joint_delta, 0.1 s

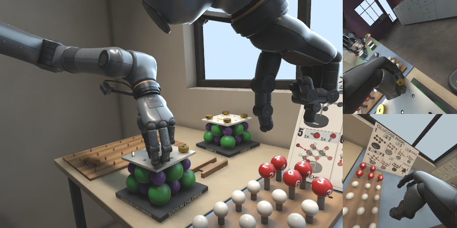R joints 47 111 -71 133 46 -49 86, 501 -400 244, 0 0 -100, 92 -40 0, 40, tips 17 8 124, 27 84 125, 6 44 75, -13 40 67. L joints 63 31 -75 103 81 -51 -24, 439 -126 130, 1 1 -100, 20 98 1, 17, tips 18 -31 123, 25 -64 124, 6 -66 124, -14 -43 56. Torso joints 734. Base. Camera 174 -570 329, 57 80 -20, 80 -59 -8

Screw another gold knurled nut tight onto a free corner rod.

R501497500497502499498499t500500500i500500500m500500500r500500500 L533424536357693354147485t499486496i499507498m500509497r500501500 B500500500
